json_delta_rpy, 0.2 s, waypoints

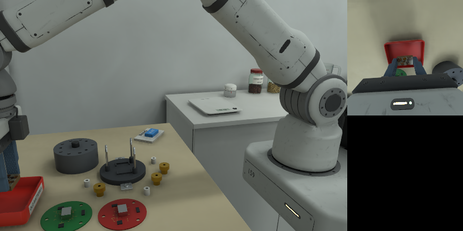R 703 -13 64, 0 0 -100, -15 -99 0, 43. Base. Camera 552 519 343, -28 -90 -32, -96 29 1

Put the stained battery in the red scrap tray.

{"arm": {"position": {"x": 0.2, "y": 0.1, "z": -12.3}, "grip": 0.32}, "base": {"forward": 0.1, "left": 0.0, "turn_left": 0.0}}
